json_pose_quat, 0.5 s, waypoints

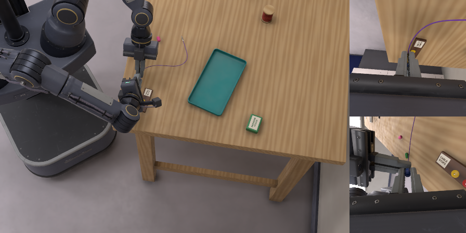R 368 287 886, -69 53 -50, 56 -6 -83, 11. L 345 305 876, 39 -31 -87, 61 79 0, 3. Camera 1112 -21 2438, -33 21 -92, 50 87 1
{"right": {"position": [0.368, 0.287, 0.886], "rotation": [0.476, -0.712, -0.493, 0.152], "gripper": 0.011}, "left": {"position": [0.345, 0.305, 0.876], "rotation": [0.244, 0.312, 0.914, -0.085], "gripper": 0.003}}

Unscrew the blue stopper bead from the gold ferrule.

{"right": {"position": [0.368, 0.286, 0.887], "rotation": [0.481, -0.322, -0.803, -0.140], "gripper": 0.000}, "left": {"position": [0.346, 0.305, 0.876], "rotation": [0.243, 0.312, 0.915, -0.084], "gripper": 0.000}}
